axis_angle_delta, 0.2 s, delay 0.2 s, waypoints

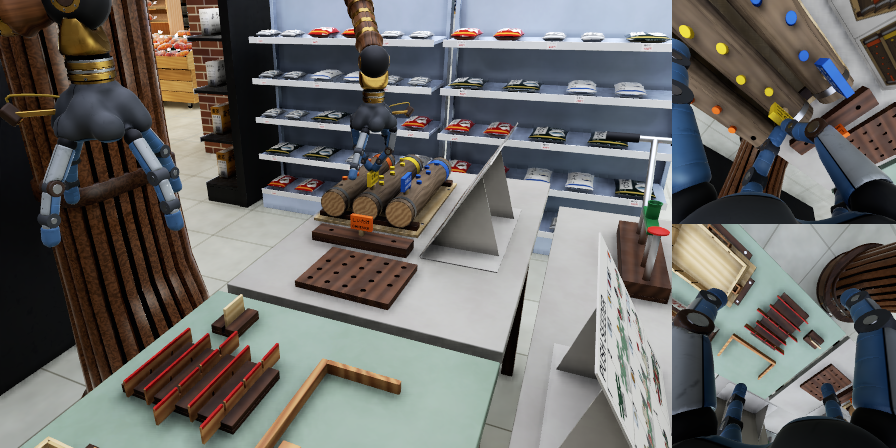R 474 -422 340, 0 0 -100, 0 100 0, 195, tips 0 -110 179, 109 0 179, 0 109 179, -109 0 179. L 505 388 169, 0 0 -100, 100 6 0, 0, tips 0 7 178, 142 0 160, 0 -8 178, -143 0 160. Base. Camera 1100 -882 621, -45 79 -41, 87 48 -2

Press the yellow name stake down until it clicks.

right position: 0.0 0.0 0.0; rotation: 0.00 -0.98 -0.22 0.1
left position: -0.1 0.0 -0.9; gripper: 0.1; thumb: 0.0 -1.3 -0.7; index: -0.7 0.0 0.5; middle: 0.0 1.9 -1.1; ring: 0.8 0.0 0.6
base: -0.1 0.0 0.0
